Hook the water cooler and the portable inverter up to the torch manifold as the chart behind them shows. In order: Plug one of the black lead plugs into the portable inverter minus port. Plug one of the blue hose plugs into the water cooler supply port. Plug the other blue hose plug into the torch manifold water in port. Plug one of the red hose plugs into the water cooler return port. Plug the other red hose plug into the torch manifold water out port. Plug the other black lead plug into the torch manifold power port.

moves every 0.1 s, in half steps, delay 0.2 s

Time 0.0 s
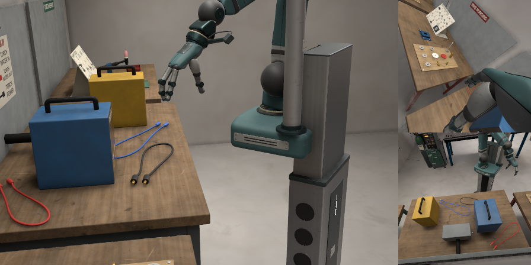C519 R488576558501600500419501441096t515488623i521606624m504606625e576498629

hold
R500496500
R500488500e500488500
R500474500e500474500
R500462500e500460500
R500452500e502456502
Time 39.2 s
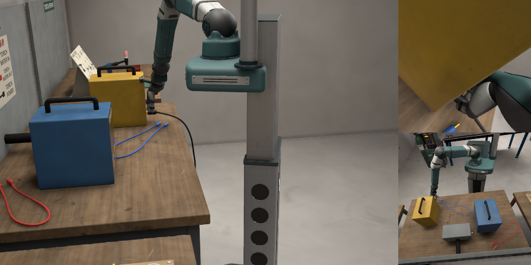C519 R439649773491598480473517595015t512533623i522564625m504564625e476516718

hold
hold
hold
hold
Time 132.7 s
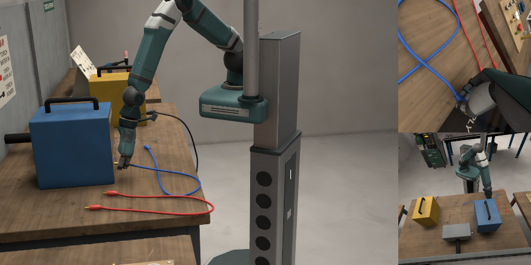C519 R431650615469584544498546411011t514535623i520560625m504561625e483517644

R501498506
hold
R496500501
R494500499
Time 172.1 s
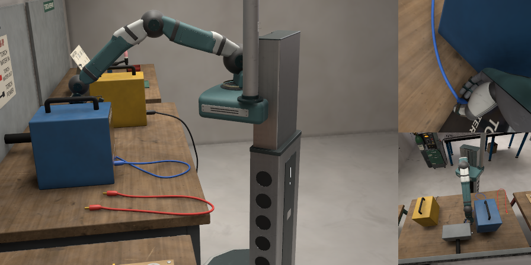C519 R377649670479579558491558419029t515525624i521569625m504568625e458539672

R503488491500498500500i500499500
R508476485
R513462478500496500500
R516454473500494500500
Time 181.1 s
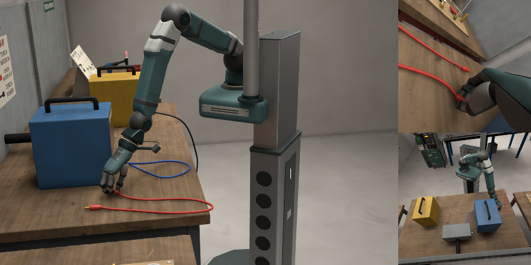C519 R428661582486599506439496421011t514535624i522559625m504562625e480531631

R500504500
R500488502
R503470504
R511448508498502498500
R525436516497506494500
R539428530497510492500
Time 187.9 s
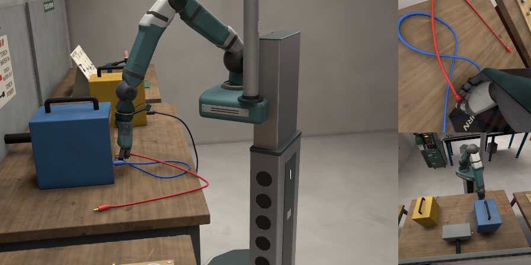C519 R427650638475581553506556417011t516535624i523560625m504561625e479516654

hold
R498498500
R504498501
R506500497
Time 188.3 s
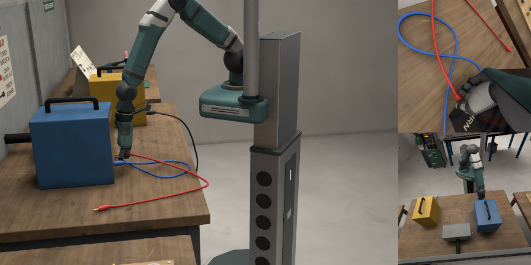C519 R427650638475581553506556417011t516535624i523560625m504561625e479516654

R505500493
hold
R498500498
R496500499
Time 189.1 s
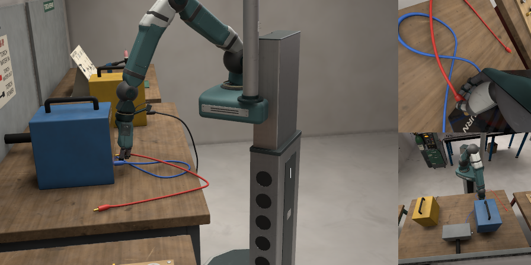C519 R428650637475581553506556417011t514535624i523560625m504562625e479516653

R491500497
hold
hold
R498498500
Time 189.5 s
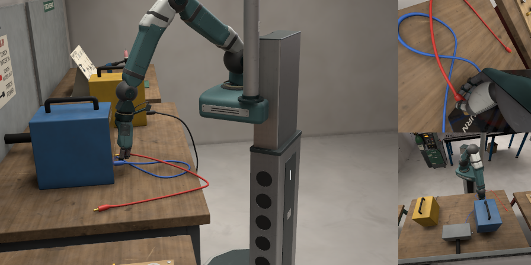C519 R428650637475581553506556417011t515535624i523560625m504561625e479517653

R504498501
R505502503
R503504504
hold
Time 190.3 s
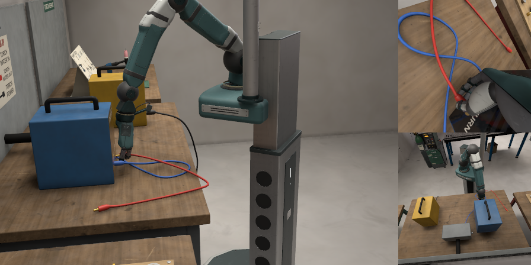C519 R428650637474581552506555417011t514535624i523560625m504562625e479517653

R490500500
hold
hold
R498498500
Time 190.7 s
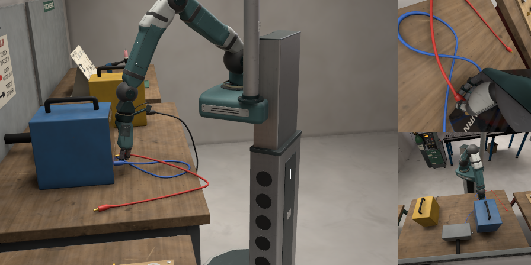C519 R428650637475581553506556417011t515535624i523560625m504562625e478517653

R504498499
R504494501
R504492501t503529487m501489495
R502492500
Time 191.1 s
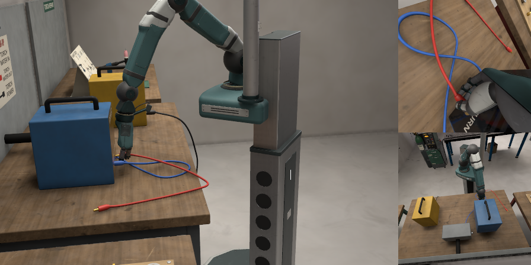C519 R428650637474581552506555417011t514535624i523560625m504562625e479516654

R498498498
R494500499
R494500501
R494498499
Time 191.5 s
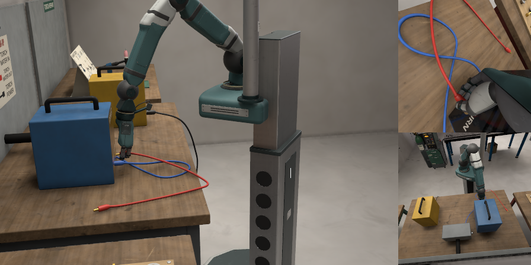C519 R428649637474581552506555417011t514535624i523559625m505562625e479516654

R492500499
R492500499
hold
R492498499
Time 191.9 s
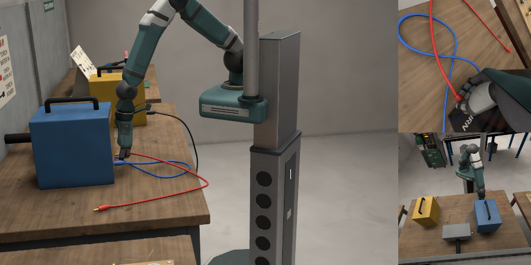C519 R427649637475581553506556417011t515535624i523560625m505562625e479516654

hold
R494500499
R500500500
R508500501
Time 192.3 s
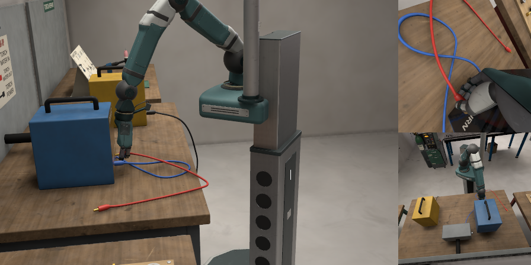C519 R427649637475581553506556417011t515535624i523559625m505562625e479516654

R509498503
hold
hold
hold
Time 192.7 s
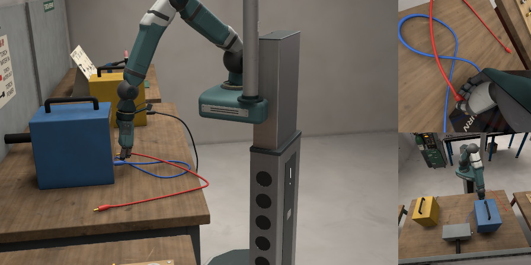C519 R429649637474581552506555417011t515535624i523559625m505562625e480515654

R500502500497502505500
R500502500495506509500
R500502500494508511500
R500502500493506509500
R498502500495504507500
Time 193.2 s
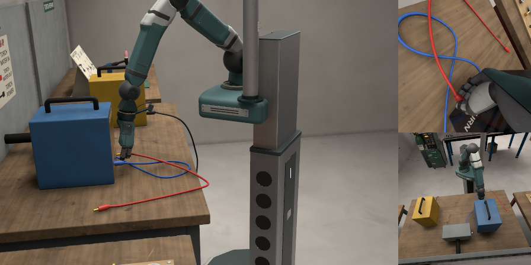C519 R428649637472582551500553415011t514535624i523559625m505562625e480515654

Rt504529488i497480491m500490496
R496500499500500500500
R496500499
R494500499
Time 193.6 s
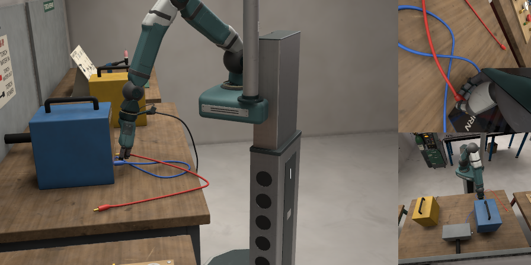C519 R428650637471582550497551414011t515535625i523559625m505562625e480515654

R492500499
R492500499
hold
hold
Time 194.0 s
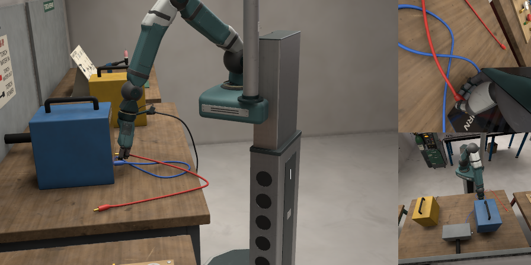C519 R427650637471582550497551414011t516534625i524559625m506561625e480515654

hold
R492500499500498500500
R488500498
R484500498
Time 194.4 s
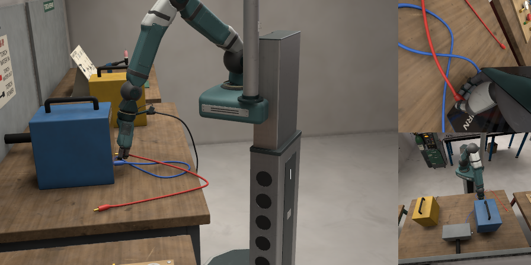C519 R426650637471581550498552414011t516534625i524559625m506561625e480515654

R482500499500500500500
hold
R488502500
R488502500
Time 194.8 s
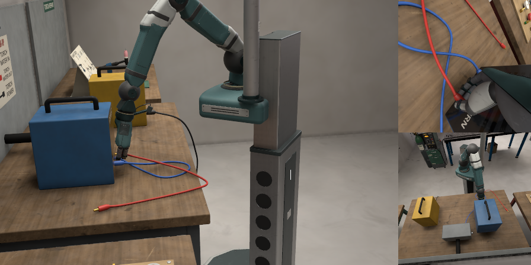C519 R425650637471581550498552415011t517534625i524559625m506561625e479516654

hold
Rt500530487m499492497
hold
Rt500523491i496483493m500494497
R494502501t500508498i498495498m500498499
R498502500t500499500i501501500m501501500
R498502500t500497500i502503500m500503500
R500502502498502500500t500496500i501504500m500504500
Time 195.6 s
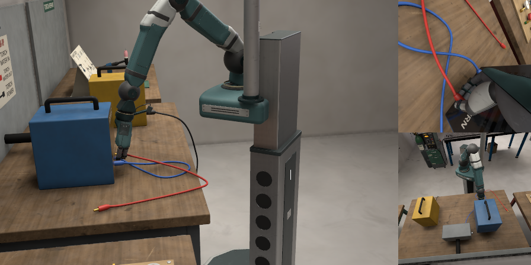C519 R425650637471581550498552415012t517534625i523560625m505561625e479516654

Rm500503500
R507500503500504498500t500497500i500501500m500500501
R515500504499508496500t499499499i499500500m499499500
R521502503499512494500t498508499i497495500m498496500
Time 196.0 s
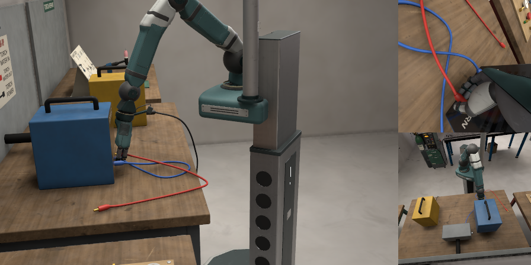C519 R425650637471582550497551414020t517529625i524564625m506565625e479516654

R521502503497512496500t498507500m499495500
R517502503497512496500t499505500i498495500m499500500
R510500502t500499500i499495500
Ri500495500m500501499
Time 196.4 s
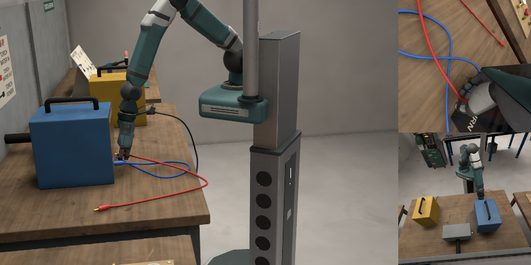C519 R430650638478583551491551414012t515534625i521559625m504564626e480515654

R500500500i500494500
R498500500i500493500
R496498499i500493499
R494494499i500492498
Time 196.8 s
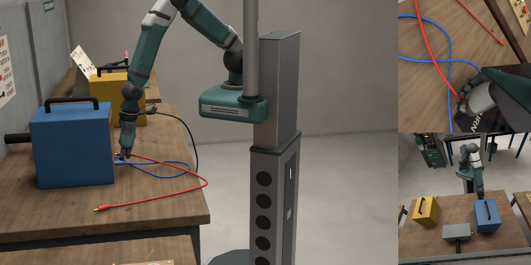C519 R430650638479583551490551414013t515532625i521556626m504564625e480515654

R491492497500500500500t501516495i499488495m500495499
R489494496t503531487i498480490m500491496
R487496496t505541479i497474485m501487494
R483496495t505540480m501490496
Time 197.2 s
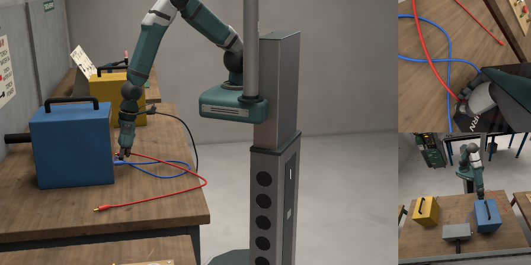C519 R429649637480583552490551414009t516532625i522551626m504562624e480515654

R474496492
R468498489
Rt505540480i497473486m500490496
R472498492
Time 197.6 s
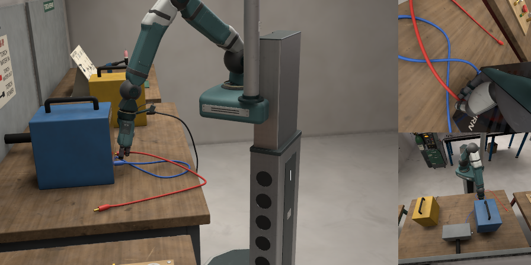C519 R429649637481583552491551415007t516534624i521551626m505559624e479516654

Ri496471485
Rt505541479m500489495
hold
Rt504542478i495471484
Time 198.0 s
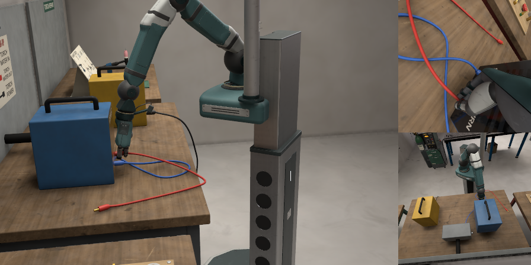C519 R428649636481583552491551415007t516533625i522551626m505559624e479516654

R481496495
R491498497500498502500
R500500498500500500500t504540481i495472485
R502500500t503532487i497484493m500494497
R500500500t500510497i499502499m500503500
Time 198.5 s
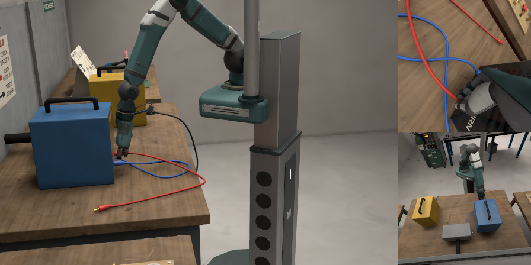C519 R428649637481583552490551415006t516533625i522550626m504559624e479516654

Rt499494499i500513500m500508501
Rt499491500i500516499m500508501
Rt499490500i499515498m500507501
Rt500495500i499507499m500502500
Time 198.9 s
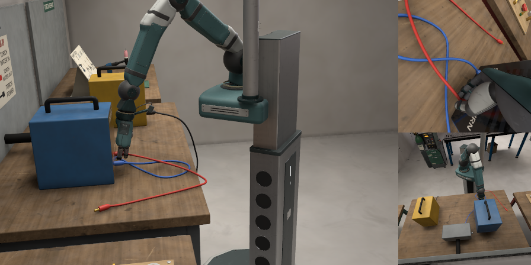C519 R428649637481583552490551415019t515530624i522562626m504566625e479515654

Rt500499500i499501500
R502498500
R503488493500498500500
R506476487500496500500
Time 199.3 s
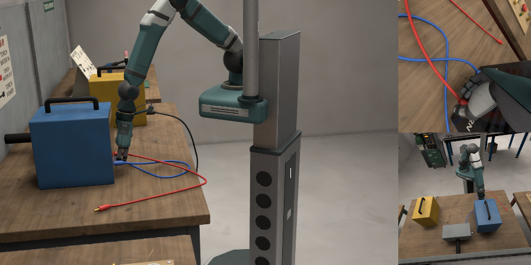C519 R428649636481583552490551415028t515525624i521569625m504568625e480515654

R511460480500494500500
R516452475500494500500
R517452477500494500500
R515460481500494500500
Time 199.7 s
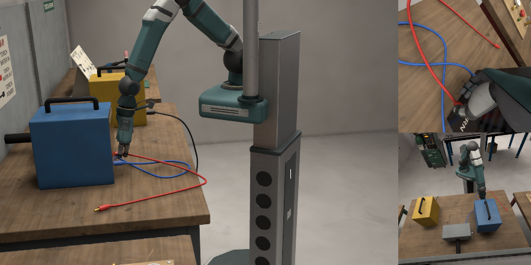C519 R430641632479583551494551414028t515525624i521568625m504568625e485511654

R509476491
hold
hold
hold
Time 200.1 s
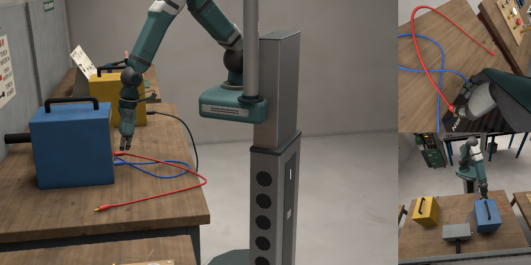C519 R432637630477583550496551414028t515525624i521568625m504568625e489508655

R507498479502492500500t500505500i500496500m500496500
R513496453502480500500
R521496424504470499500t500505500i500496500m500496500
R523498401506462499500t500504500i500496500m500495500
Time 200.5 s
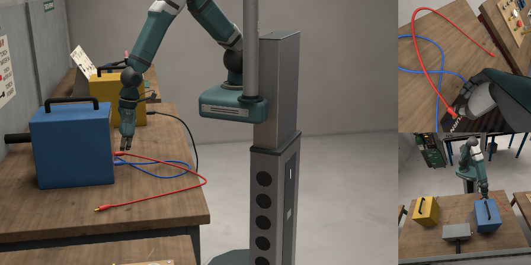C519 R433636626475583550502552414021t515529624i521565625m504565625e489508652

R519500384506460499500t500504500i500496500
R509500375504462499500t500503499i500499500m500499500
R498504369504464501500t501513496i500492498m500496499
R486506369502468502500t500504499i500498500m500499500
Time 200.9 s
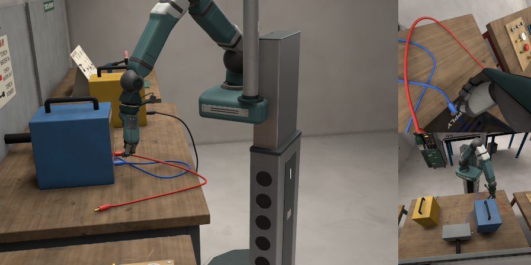C519 R435636603462582544525555420013t515533624i521561625m504561625e491513642

R478506372502474502500t501509497i500493498m500496499
R473508375500476502500t499493502i500503501m500501501
R469510375500478502500t499494502i500503501
R468516382500480502500
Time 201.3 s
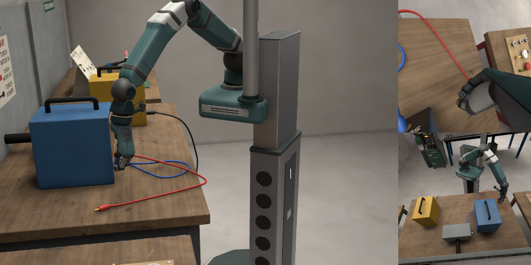C519 R430637576454581537540556428001t516541622i521556624m504558625e488526629

R470528399500484502500
R476542423500488502500
R484548452
R490546477498496502500
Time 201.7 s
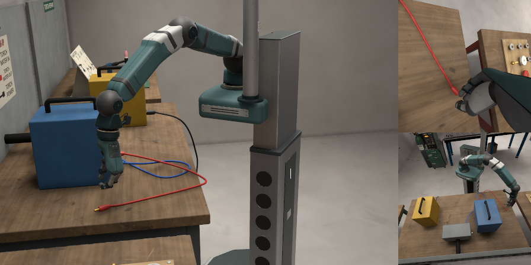C519 R424643555450580532548557434010t515535624i521560625m504560626e485547618

R495528495
R498510500
R500500500
hold
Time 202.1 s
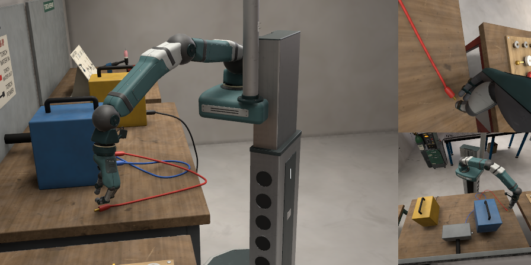C519 R423649552448580531549557434010t515535624i521560625m504560626e484554616

R502502502
R507512509
R512522514
R515536516
R512546514498502500500
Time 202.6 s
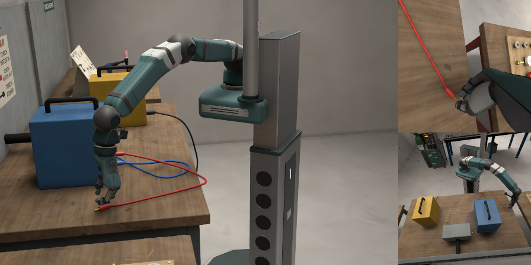C519 R424651553448580531549557434010t515535624i521560625m504560626e484553616

R508544511
R503534506
R497518507498510500500
R491508509496520499500
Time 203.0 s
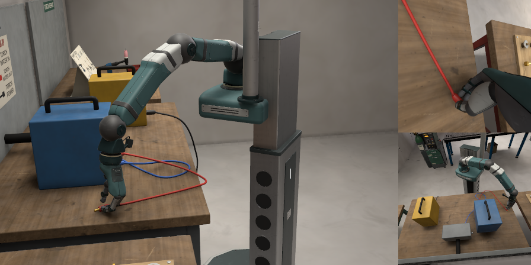C519 R426660555448580531548557433010t515534624i521558625m504560626e484555615

R485506519495534497500
R481504523493544495500i501504502
R483504531489554496500t502502500
R483504535487558496500i501505502
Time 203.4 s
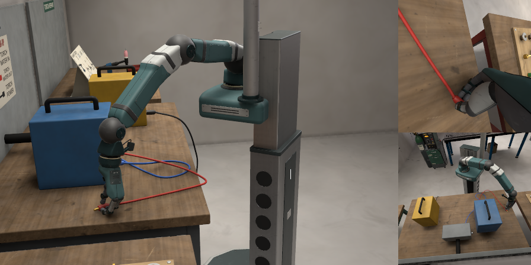C519 R424660558457582538533553422011t514533624i521557624m504560626e482554617

R486504539483560497500t502503500
R488504540481558497500
R494504541476558500500i500505501
R498504541472554502500t502503499i500505501
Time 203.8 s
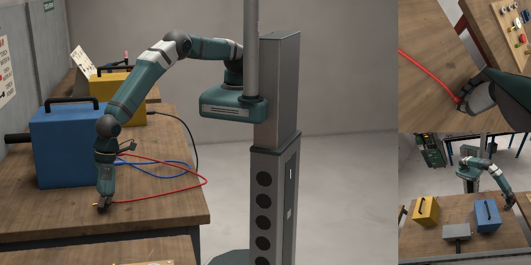C519 R422659564474587542504544411011t514533625i521558625m504560626e480548621

R502504540469548507500m500499499
R505504536467542509500
R507504531467534511500
R508504527467528511500
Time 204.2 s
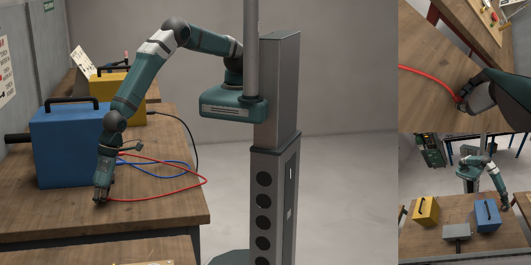C519 R423659571484595528466522409012t515534624i521562626m504560625e480538626

R508504525469526509500i500499500m500498500
R510504525470528505500i500497500
R509502521477526495500i500497499
R507504517484524490500t501500500i500499499m500499500
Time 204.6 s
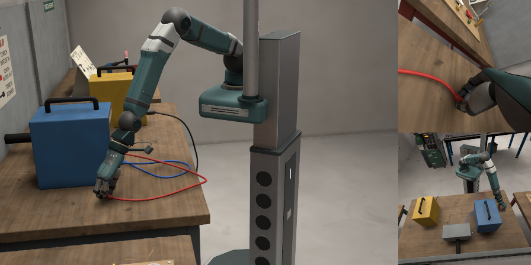C519 R424659576482598510448499415012t515534624i521562626m504561625e481533629

R503508510493514491500
R501512506497506496500
R501514504t502500500
R501516504
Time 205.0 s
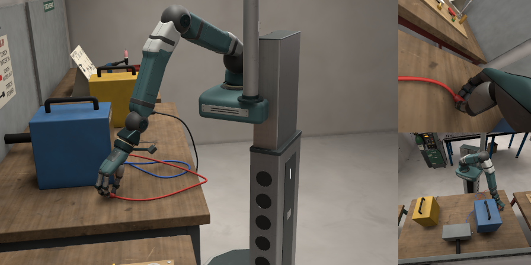C519 R425660577486599505439495421012t515533624i521561625m504561625e480533630

hold
Rt501501499m500499500
hold
hold
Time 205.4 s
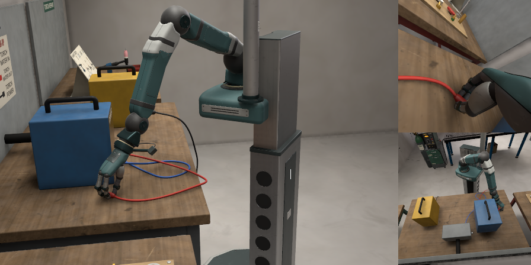C519 R425660577486599504438495421014t516532624i521561625m504562626e480533630

Rt500499500i500495500m500499500
hold
Rt500503500i500497499m500498499
R502510502t501515496i499492497m500494498
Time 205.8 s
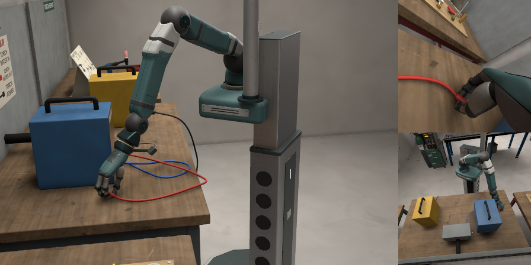C519 R425661577486599504438495421014t516531624i521560626m504562626e480534630

Rt502525490i499485493m500491496
Rt503528488i499483492m501490495
Ri499483493m501489496
Rt504527489i498483493
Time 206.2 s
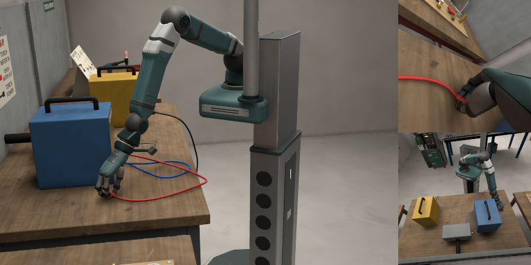C519 R426661577487599505438495421011t515533623i522559625m504561625e480534630

hold
hold
R500492502
R503474504
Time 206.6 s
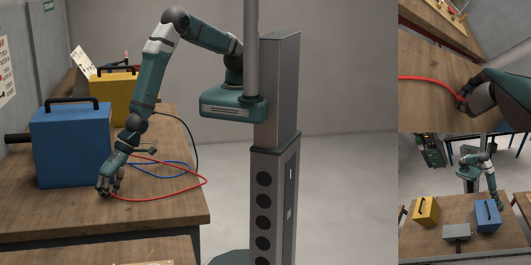C519 R425661577487599505438495421011t515534623i521559625m504561625e480534630

R507454507498502498500
R518440513495506497500
R532430525495510493500
R542426536495514491500
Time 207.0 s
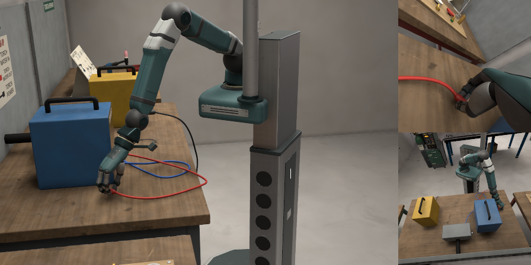C519 R427653579488599504437495423011t515534623i521559625m504561625e483527633

R546428550496514488500
R546434562498516488500
R538444573500514490500
R531454582503514491500
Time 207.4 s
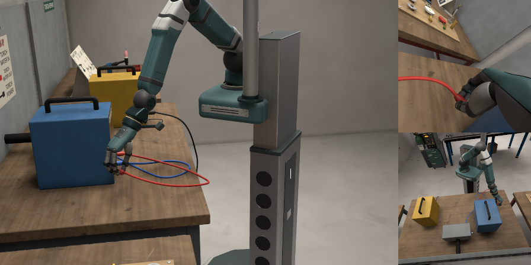C519 R436640587494600501430497428011t515534623i521559625m504561625e492512642

R522462590505512493500
R517468595507512495500
R509476598508512497500
R503482601510512497500
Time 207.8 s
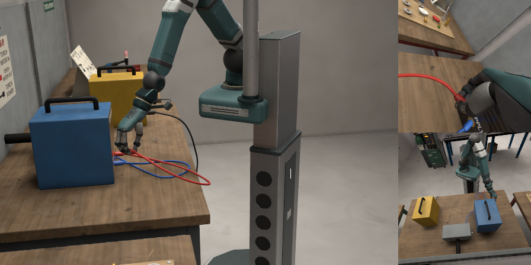C519 R442631603499600503424501435011t516534624i521559625m504560625e500502653

R497486602512510496500
R492490604514510496500
R488494603514510496500
R484498604514510498500
